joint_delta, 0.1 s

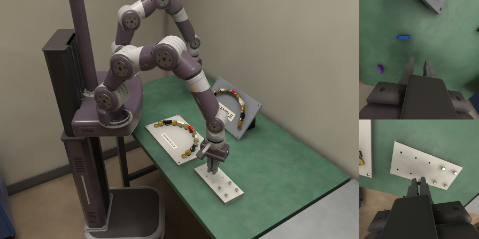R joints 23 29 28 92 0 30 -82, 429 -344 924, 0 0 -100, 86 -51 1, 10. L joints 16 15 34 102 0 29 -69, 393 285 955, 0 0 -100, -80 -60 0, 26. Torso joints 745. Base. Camera 267 -1169 1753, 4 81 -59, 100 -4 1

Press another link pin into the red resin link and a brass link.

R434440513560503492563490 L500501500499500500499500 B500500500
